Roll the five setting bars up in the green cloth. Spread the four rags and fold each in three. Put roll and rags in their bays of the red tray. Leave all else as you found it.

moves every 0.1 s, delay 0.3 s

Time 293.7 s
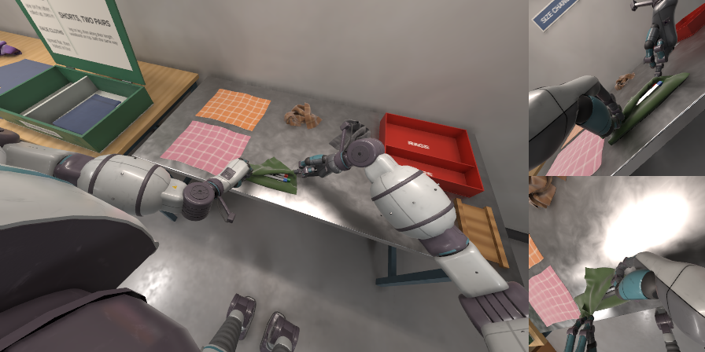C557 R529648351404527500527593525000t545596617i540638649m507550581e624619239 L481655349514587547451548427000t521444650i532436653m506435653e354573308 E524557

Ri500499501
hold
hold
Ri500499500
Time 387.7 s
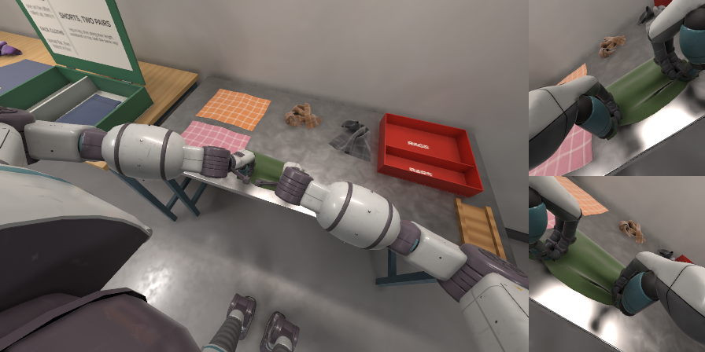C557 R523664342500600502527498596000t522555649i530570653m507567651e617615256 L482664355501600502459502409000t521442648i529431653m506433651e361572318 E524557

Rt503520492m500495499 Lt503481491i499517493
Rt503520491m500495498 Lm500506497
Rt503521491i498482493m500495498
Ri498484493m500495498
R500502500
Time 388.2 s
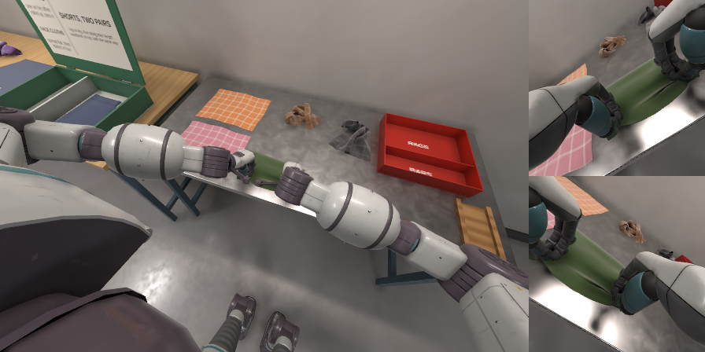C557 R523664342500600502527498596000t522556649i531569653m506566652e617615256 L482664356501600502459502409000t522442649i530431653m507433652e361572318 E524557

Ri499483493
hold
Rt506518492
Ri499482492m501495498
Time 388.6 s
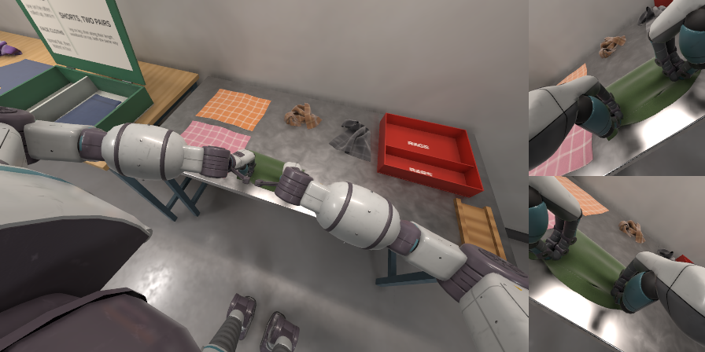C557 R523664342500600502527498596000t520559648i530567653m506565652e617615256 L482664355501600502459502409000t522442649i531431653m506434652e361572318 E524557

hold
Rt506519491
Rm501494497
hold
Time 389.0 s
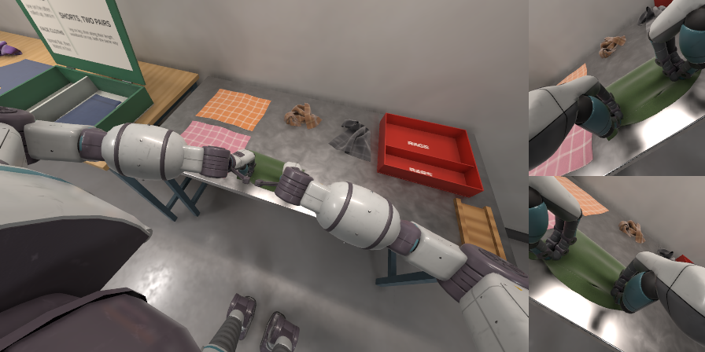C557 R523664342500600502527498596000t519559649i530567653m506564652e617615256 L482664356501600502459502409000t522442649i531431653m506434652e361572318 E524557

Ri500481492
Rm500494497
hold
hold
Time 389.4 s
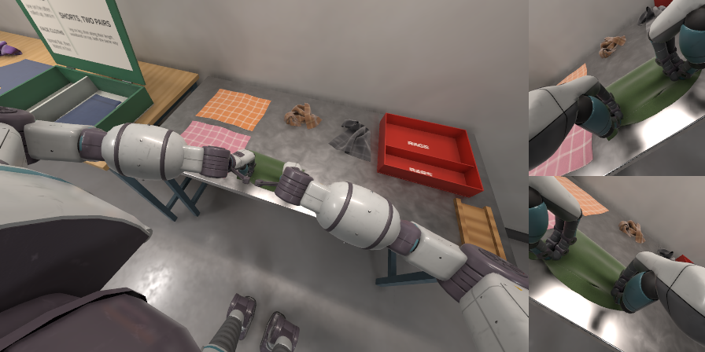C557 R523664342500600502527498596000t519559649i529567654m506565652e617615256 L482664356501600502459502409000t522442649i531431653m506434652e361572318 E524557

hold
hold
hold
hold
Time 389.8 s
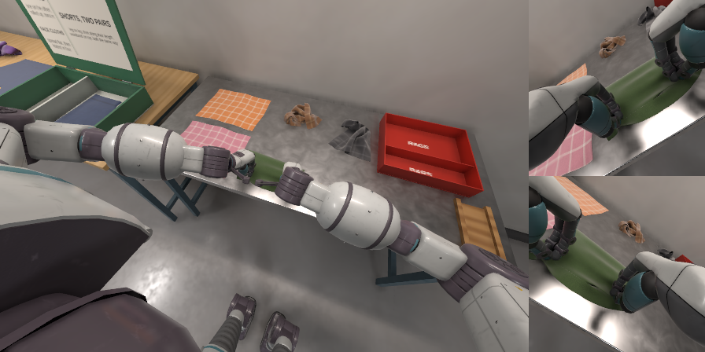C557 R523664342500600502527498596000t520559649i532566654m506564652e617615256 L482664356501600502459502409000t521442649i531432653m506434652e361572318 E524557

hold
hold
hold
hold
